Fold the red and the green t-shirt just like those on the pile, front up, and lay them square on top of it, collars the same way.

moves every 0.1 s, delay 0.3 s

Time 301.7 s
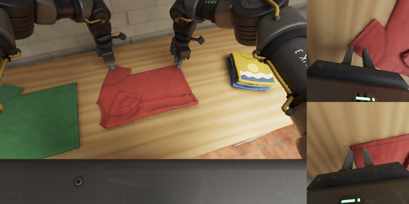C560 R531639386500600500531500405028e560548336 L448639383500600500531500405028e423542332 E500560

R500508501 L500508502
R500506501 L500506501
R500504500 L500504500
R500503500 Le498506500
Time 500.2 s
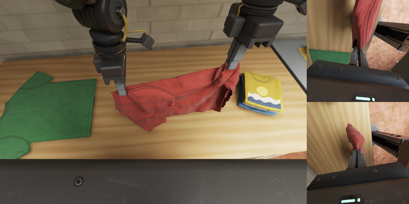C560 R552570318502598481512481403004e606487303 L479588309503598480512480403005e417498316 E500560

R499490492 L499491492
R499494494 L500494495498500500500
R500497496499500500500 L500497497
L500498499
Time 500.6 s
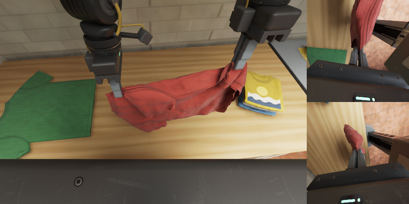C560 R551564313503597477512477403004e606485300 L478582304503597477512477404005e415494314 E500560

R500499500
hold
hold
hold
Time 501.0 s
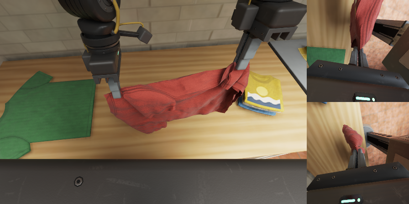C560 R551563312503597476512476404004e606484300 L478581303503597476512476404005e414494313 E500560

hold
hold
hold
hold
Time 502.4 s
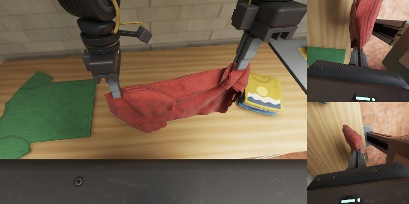C560 R551562311503597476512475404004e606484300 L478581302504597475512475404005e413494313 E500560

R493494479493500499500 L493488481492500499500
R493495478493500500500 L492489479491500499500
R493496479493500500500 L492491479491500499500
R493497478492501499500 L492494478490500499500
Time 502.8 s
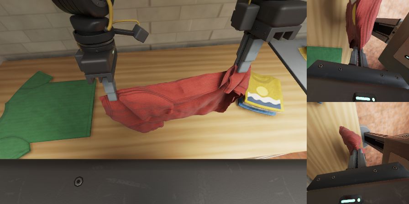C560 R549560306504595470512470405004e605483299 L476577297504595468512468406005e409494312 E500560

R493498478492500499500 L492495478491500499500
R493500478493500499500 L492497478491500499500
R493502478493500500500 L492498478491500499500e487509500
R493503478492500499500 L492499477490500499500e488510500
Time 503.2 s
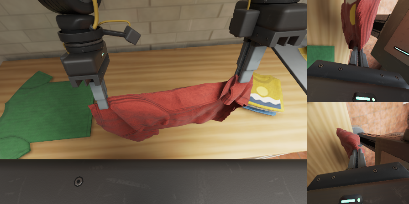C560 R546559297505592461511461409004e604484301 L473574289506590457511457411005e403497311 E500560

R494505479492500499500 L493500478490500499500
R494506482493500499500 L493500480491500499500
R495506485495501500500 L494500484493500499500
R496504489496501500500 L496501488495500500500
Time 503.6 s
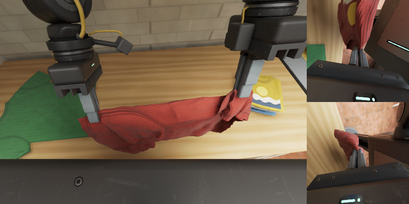C560 R543560288507588452511452413004e604488305 L470573280507584446511446417005e398502311 E500560

R498502493 L498501492497500500500
R500501496
hold
hold
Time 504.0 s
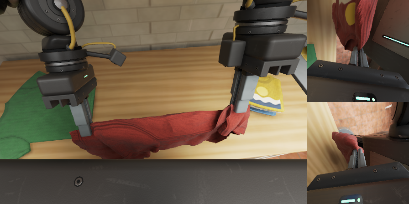C560 R542562283507584447510446416004e605492308 L468574274508579439510439422005e395505312 E500560

hold
R500501502 L499501501
R500502503 L500502502501500500500
R500504505501500500500e497497499 L500504505502500500500
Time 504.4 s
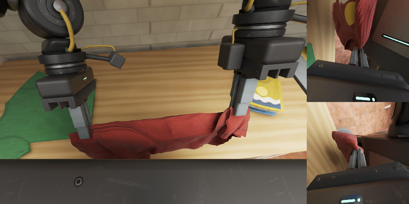C560 R542562282507584446510446416004e605492308 L468574273508579439510438422005e395505312 E500560

R499506508502499500500 L499506508503500500500
R499509511503500500500 L498509511504500501500
R498512514504500501500 L498512514505500501500
R498515518505500501500 L498515518506500501500
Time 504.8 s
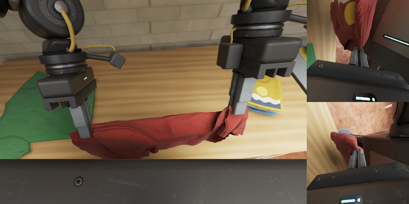C560 R542563284507585447510447416004e604491308 L468575275508580440510440421005e395505312 E500560

R498517520505500501500 L498517520507500501500
R498520522505500500500 L498520522507500501500
R497522523506500500500 L498522523507500500500
R497523524506500500500 L497523524507500500500
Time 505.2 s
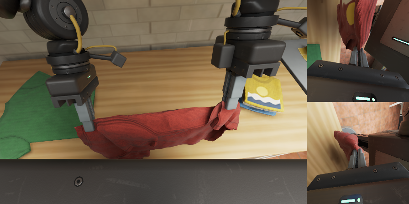C560 R541568290506587452511451413004e601492310 L467580281507584446511446417005e397506313 E500560

R497523524505500501500 L497523524507500501500e507504506
R498524523505500501500 L497524523507500501500
R498524523506500501500 L498524523507500501500
R498524523506500500500e491508509 L498525523507500501500
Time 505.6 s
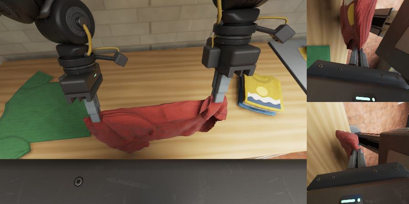C560 R539577299505591458511458410004e597496315 L466589290506589454511454412005e399508316 E500560

R497524523505500500500e491508509 L498525523507500501500
R497525523505500500500 L497525523507500501500
R497525523506500501500 L497524524507500500500
R498525524506500501500 L498524524507500500500
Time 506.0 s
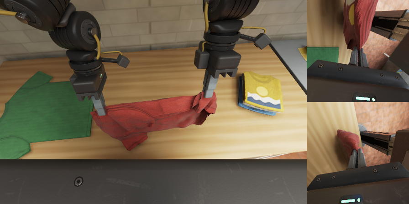C560 R538587308505593464512464407004e593500319 L464599299505592462512462408005e402513319 E500560

R498525524505500501500 L498525524506500501500
R497525525505500500500 L498525524505500501500
R497525526505500500500 L497525524505500500500
R497526526504500500500 L497525524505500500500e505514506
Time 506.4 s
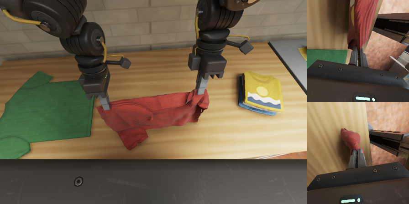C560 R537597318503596471512471405004e591506323 L463609309504595470512470405005e404518322 E500560

R497526525504500500500 L497525524504500500500e506514506
R498526525505500501500 L498525525504500501500e506513506
R498526525505500501500 L497526525504500501500
R497526526504500501500 L497526525504500500500
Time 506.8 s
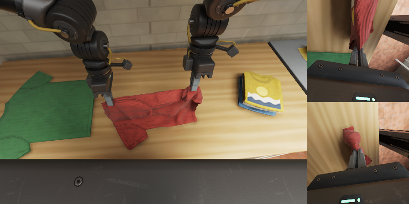C560 R536608328503597476512475404004e587513327 L462619318503597476512476404005e406524325 E500560

R497527527504500500500e488516508 L498525525504500500500
R497527527504500500500e487517508 L497525525505500500500
R497527528504500500500e487519508 L497525525505500501500
R497527529504501501500e488520507 L497524525504500500500
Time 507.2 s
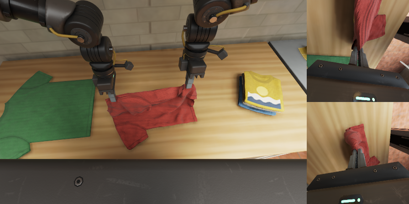C560 R535618338502598481513481403004e582520331 L461629328503598480512480403005e408531327 E500560

R497528529505500501500 L498524526504500500500
R497528530505500501500 L498523526504500500500
R496527531504500500500 L497522525504500501500
R496528534503500500500e483530506 L497521526
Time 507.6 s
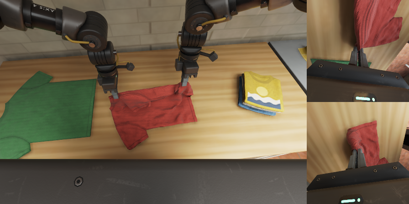C560 R533629350502599486512485402004e577528334 L459639339502599485512485402005e411538329 E500560

R496528534503500500500e481533505 L497521526503500500500
R497527534e479533504 L497519525
R497524532502500500500e477532502 L498517522502500500500
R496520528502500500500e477529500 L499513518502500500500
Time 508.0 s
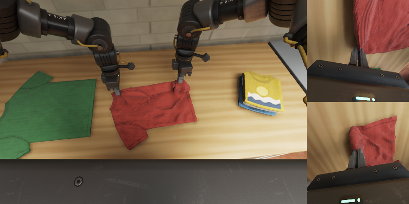C560 R532640363501599490513490401004e570539336 L458648349501599489512489401005e415544331 E500560

R497518524e477527498 L498512515
R497514520502500500500e479523497 L499508513502500500500
R498510516e482518496 L499506511
R499507511e486513497 L500505507e503509499
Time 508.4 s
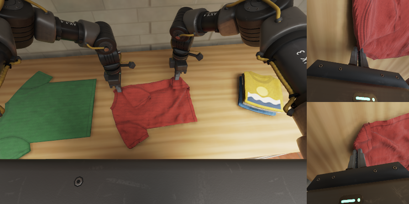C560 R530649375501600492513492401004e560551336 L457654357501600491512491401005e418548332 E500560

R499505506e491510497 L499504503e499510498
Re497505498 Le499505498
hold
R500500500
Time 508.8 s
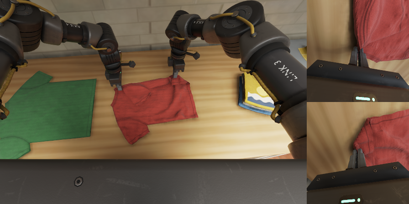C560 R529654381501600493513493401004e554558335 L457658361501600492512492401005e420552332 E500560

hold
hold
L500500501
hold
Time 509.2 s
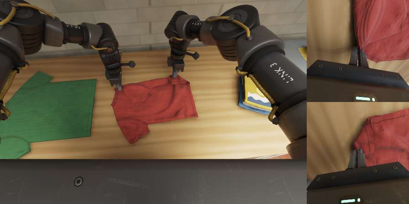C560 R529654381501600493513493401004e553559335 L457658362501600493512493401005e419552332 E500560

hold
R501501500501500500500
R502502500
R504503500501500501500
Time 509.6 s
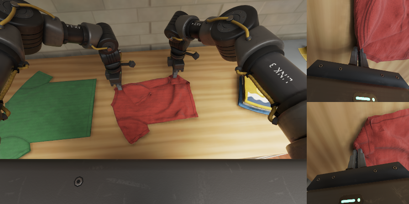C560 R529655381501600493513493401004e553559335 L457658362501600493512493401005e420552332 E500560

R505504499502500501500
R505504499
R504503499502500500510
R502502500502500500504
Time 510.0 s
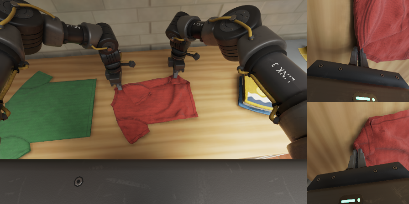C560 R531656381500600495513495401004e557558335 L457658362501600493512493401005e420552332 E500560

R501501500502500500510
hold
R500499500501500500516
R500498500502500500500
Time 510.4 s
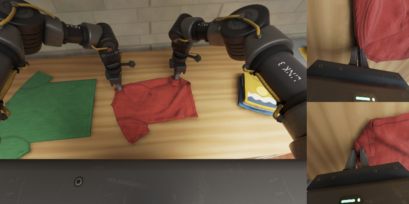C560 R532657381500600497513497401005e560558335 L457658362501600493512493401005e420552332 E500560

R500498500502500500506
R501498499
R501496499501500500504
R500491499
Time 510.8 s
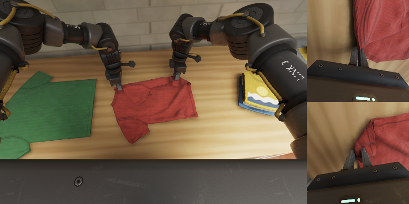C560 R531656381500600499513499401027e562557336 L457658362501600493512493401005e420552332 E500560

R499486498500500500503
R499482497
R500480497500501500504
R500481497
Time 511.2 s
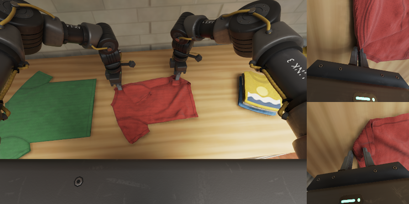C560 R532653380500600500513500401034e564555336 L457658362501600493512492401005e419552332 E500560

R500485496
R499489495
R499493494
R498496491
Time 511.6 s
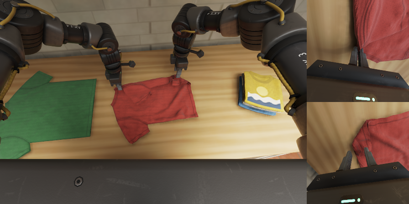C560 R531646379500600500512500401038e567549336 L457658362501600493512493401005e419552332 E500560

R498497491500499500503
R498498492
R499499495
hold
